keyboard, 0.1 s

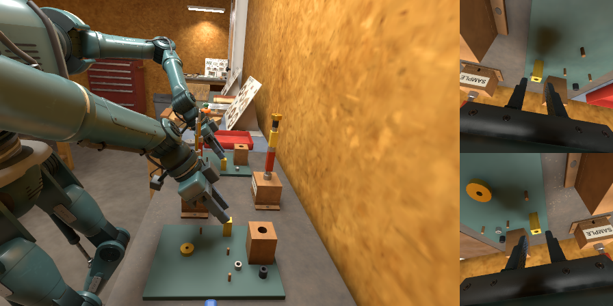R 6 324 418, 60 80 3, -6 0 100, 34. L -9 326 740, 60 80 2, -4 0 100, 34. Base. Camera 1203, 3 40 92, 100 -7 0

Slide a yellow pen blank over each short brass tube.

R> d4 f13 w1 L> d3 f12
